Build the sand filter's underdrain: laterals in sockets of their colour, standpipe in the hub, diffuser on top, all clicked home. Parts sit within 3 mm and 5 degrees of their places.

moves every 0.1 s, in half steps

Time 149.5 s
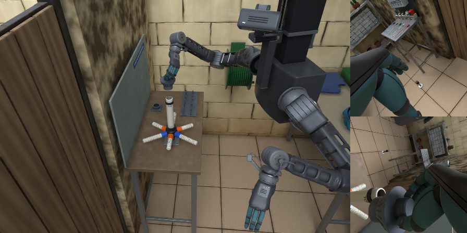C539 R483696589448583482533501406037t515521624i521572626m504573626r488566621e561706651 L562722386496600499544503590096t515512623i521394624m504394625r487393622e661706405

R498502429498482500500
R501520462498492500500
R502518484
hold
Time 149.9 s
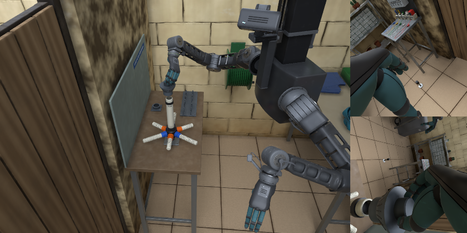C539 R483698579450583477541500409037t515521624i521572626m504573626r488566621e556708647 L563722386496600499544503590096t515512623i521394624m504394625r487393622e661706405

R498500500
hold
R500502500t501519496i499487497m501491498
R504514500502500498500
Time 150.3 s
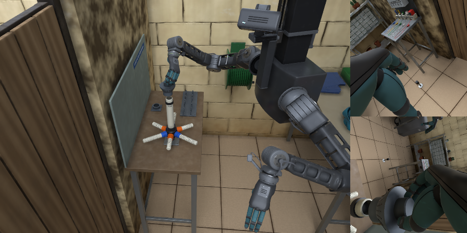C539 R483698579450583477541500409037t515520624i521572626m504573626r488566621e556708647 L563722386495600499544503590096t515512623i521394624m504394625r487393622e661706405

R506526501502500496500
R504528500
R500522500
R500518500
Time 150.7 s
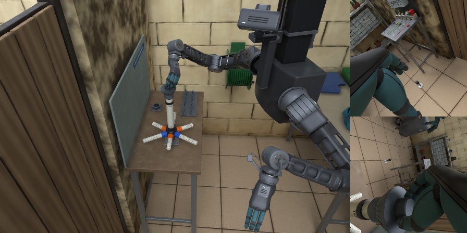C539 R484704579451584478541500409037t515520624i521571626m504572626r488566621e558710647 L563722386495600499544503590096t515512623i521394624m504394625r487393622e661706405

R500516500
R500518502
R500520502
R500522500
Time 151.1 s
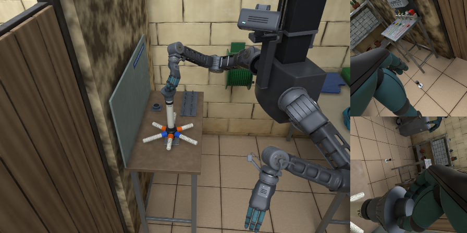C539 R484708579451584478541500409037t515520624i521571626m504572626r488566621e560711648 L563722386495600499544503590096t515512623i521394624m504394625r487393622e661706405

R500522500
R500514500
hold
hold
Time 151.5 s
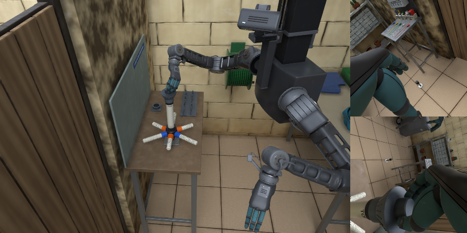C539 R484710579451584478541500409036t515521624i520571625m505572626r488566621e561712648 L562722386495600499544503590096t515512623i521394624m504394625r487393622e661706405

Rt502533490i499481494m501488496
Rt505548478i499471489m501483493
Rt506550476i499470488m501482492
Rt506551475i500468487m500480492r500498500
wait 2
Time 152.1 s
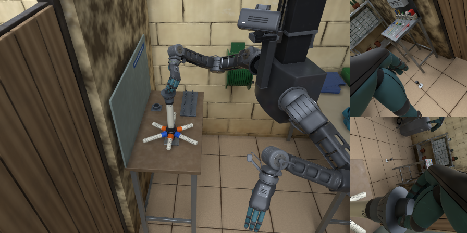C539 R484711579451584478541500409035t514522624i517571625m503572625r488565621e561712648 L562722386495600499544503590096t515512623i521394624m504394625r487393622e661706405

R498508500
R498520498500500500500
R498530498
R498540498
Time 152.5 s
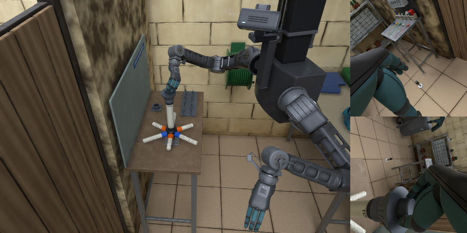C539 R484711579450584478541500409035t512522624i516572625m502573625r488564621e562713648 L562722386495600499544503590096t515512623i521394624m504394625r487393622e661706405

R498546496i504467488m502481493
R497552496
R497554496t510550475r501493498
hold
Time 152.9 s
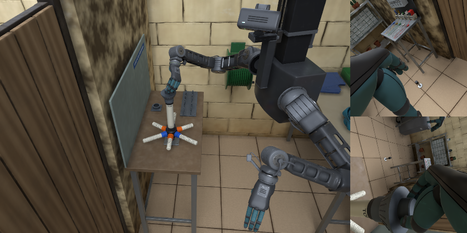C539 R484712579448582477541500409035t510522623i515572625m502573625r487565622e564713649 L562723386495600499544503590096t515512623i521394624m504394625r487393622e661706405

hold
R495534495
R497516496
R496500498
